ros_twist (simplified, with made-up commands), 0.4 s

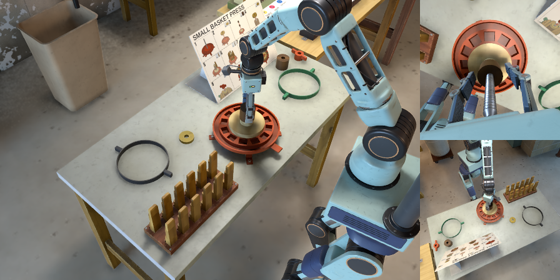R 483 -139 145, 0 0 -100, 55 -83 0, 78. Base. Camera 77 817 1176, 33 -56 -76, -87 -50 -1

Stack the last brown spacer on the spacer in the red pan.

twist: {linear: {x: -0.025, y: -0.026, z: 0.077}, angular: {x: 0.02, y: -0.04, z: -0.14}}
gripper: {position: 0.078}
cmd_vel: {linear: {x: 0.000, y: 0.000}, angular: {z: 0.000}}
